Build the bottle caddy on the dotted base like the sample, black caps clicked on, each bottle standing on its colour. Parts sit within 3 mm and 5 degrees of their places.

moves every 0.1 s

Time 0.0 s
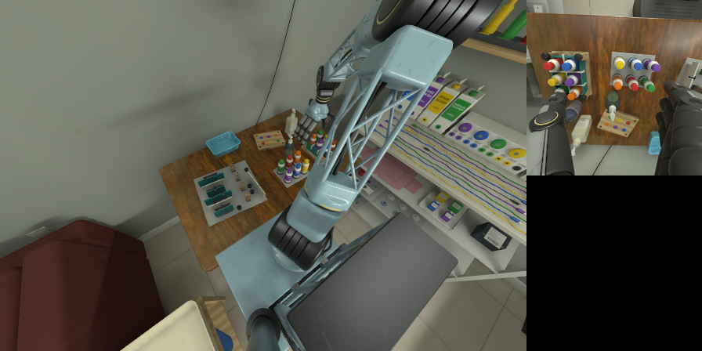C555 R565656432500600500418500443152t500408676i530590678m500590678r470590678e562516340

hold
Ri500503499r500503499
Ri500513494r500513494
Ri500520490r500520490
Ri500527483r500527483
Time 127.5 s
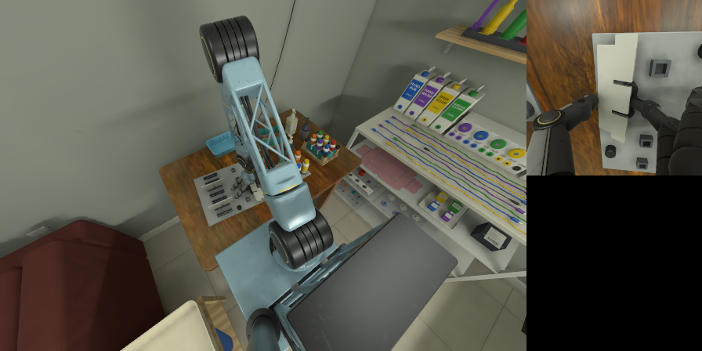C555 R486727390507600503409508460051t500461676i530623659m500536678r470625657e481543372

hold
R500501500
R501501500
R501502500
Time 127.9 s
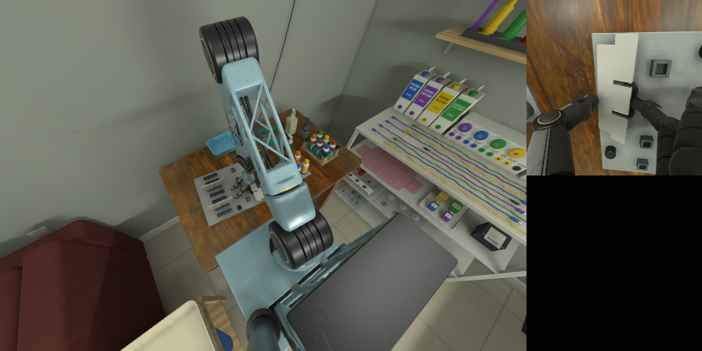C555 R487727390507600503409508459051t500461676i530623659m500536678r470625657e481543372

hold
R500500500
hold
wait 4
R502499501
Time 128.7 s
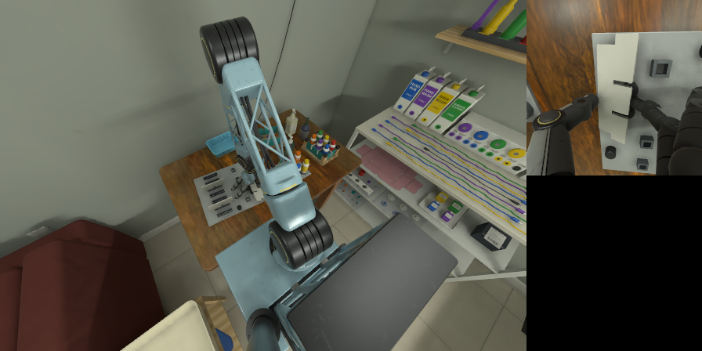C555 R487727390507600503409508460051t500461676i530623659m500536678r470625657e481543372

R504497502
R505495502
R504494502
R503494501
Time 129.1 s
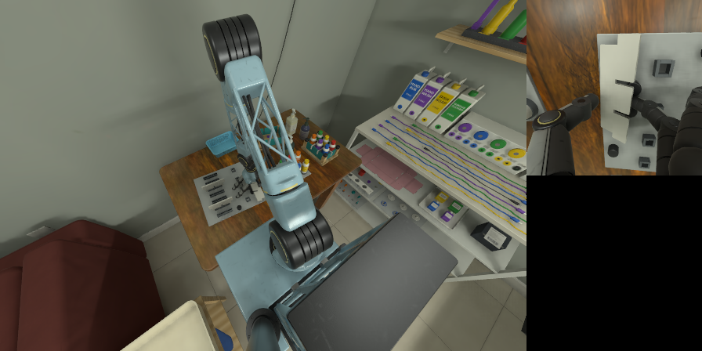C555 R488725391507600503409508459052t500461676i530623659m500536678r470625657e483542372

R503494501
R503495501
R504495502
R504495502
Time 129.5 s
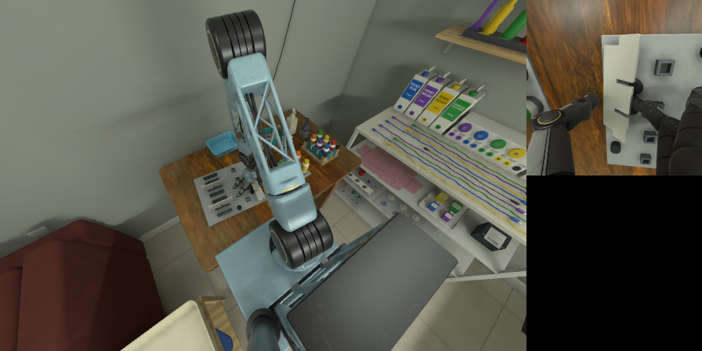C555 R489723391507600503409508459052t500461676i530623659m500536678r470625657e485540371

R504494502
R504495502
R505495502
R505496502
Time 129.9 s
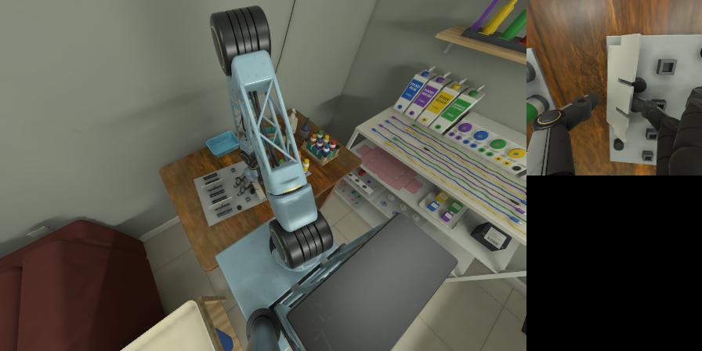C555 R491721392507600503409508460052t500461676i530623659m500536678r470625657e488538371

R504496502
hold
R501499501
hold
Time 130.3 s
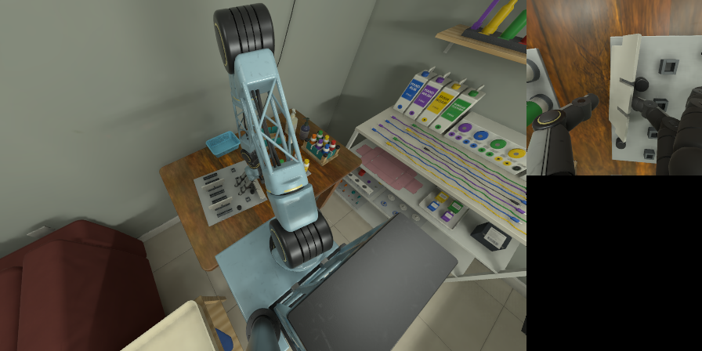C555 R492720393507600503409508459052t500461676i530623659m500536678r470625657e490537371

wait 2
R501499500
R502498501
R503497501
R503497501
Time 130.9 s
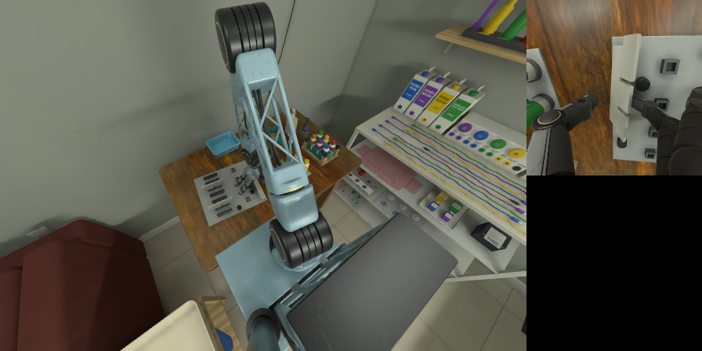C555 R493720393507600503409508459052t500461676i530623659m500536678r470625657e491537371

R504497501
R504497502
R504498502
R503498502
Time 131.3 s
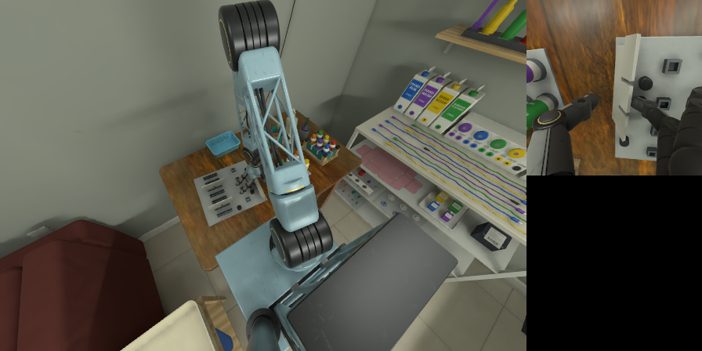C555 R494719394507600503409508459052t500461676i530623659m500536678r470625657e493536370

R502499501
hold
hold
Ri500502498m500499500
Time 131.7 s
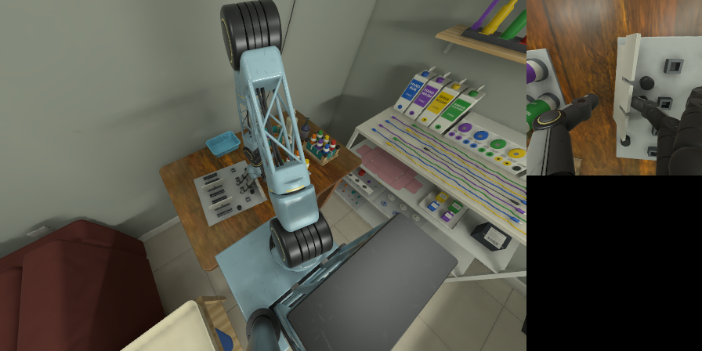C555 R495718394507600503409508459052t500461676i530623659m500536678r470625657e494536371

R499500499t500508498i500500499m500487497r500498501
Rt500501500i500502498m500499500r500500499
Rt500507499i500502498m500491498r500499501
Rt500499501i500505496m500504501r500502499
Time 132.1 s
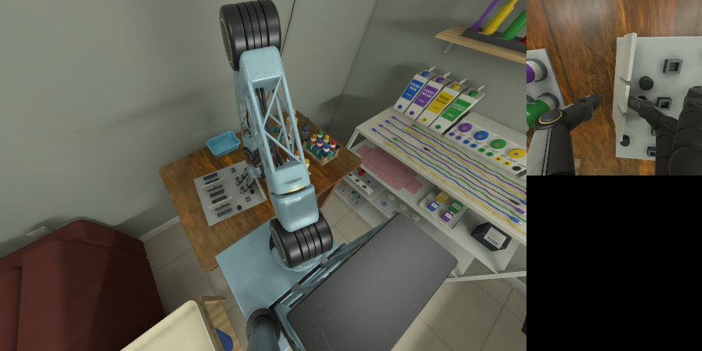C555 R495718394507600503409508459042t500465675i530620661m500531677r470624657e493536370

Rt500501501m500501501
R500499500t500503500i500503497m500496500r500498501
R499499500t500500501i500502498m500500501r500499500
Rt500503500m500498500r500501499
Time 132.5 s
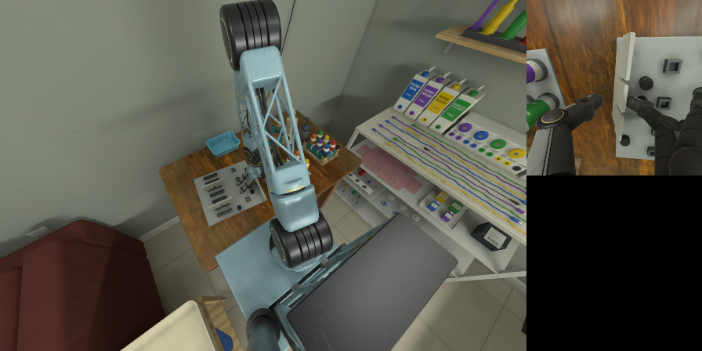C555 R495718394507600503409508460038t500467676i530624658m500529677r470621661e493535370

R499500499t500512497i500497502m500483495r500502498
Rt500501500i500501500m500499500r500505496
Rt500502500m500501501
R499500500t500499501
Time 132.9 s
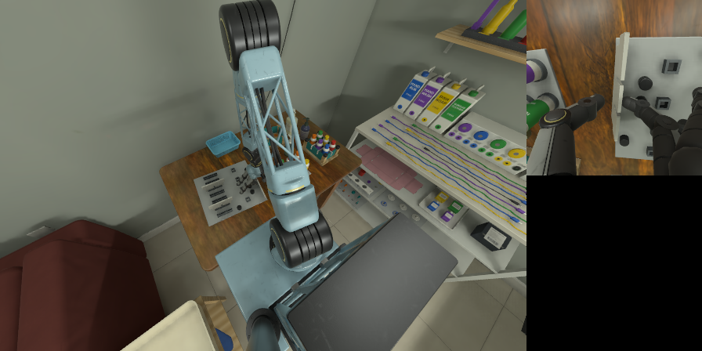C555 R494718393507600503409508459030t500471675i530624658m500524677r470622660e493535370

Rt500502501m500499501
R499499500t500503500i500500501m500495499r500502498
Rt500515495i500495504m500477491r500499501
Rt500501500i500499500m500500501r500502498
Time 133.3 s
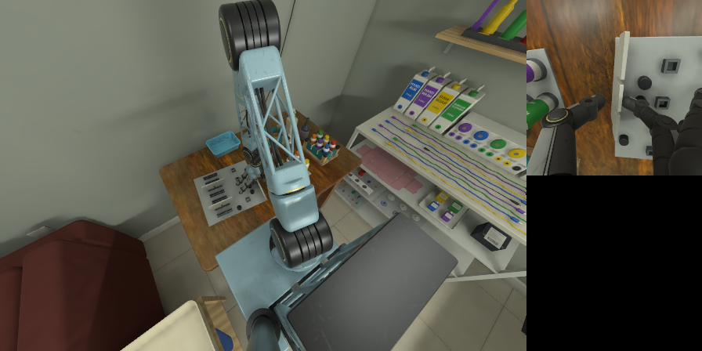C555 R494718393507600503409508459018t500476675i530624658m500518675r470622659e493535370

Rt500508498i500499501m500491498r500500499
R499500499t500514495i500499500m500482493r500497503
Rt500518493i500495503m500475488r500493505
R499500499t500495502i500505495m500508504r500506495
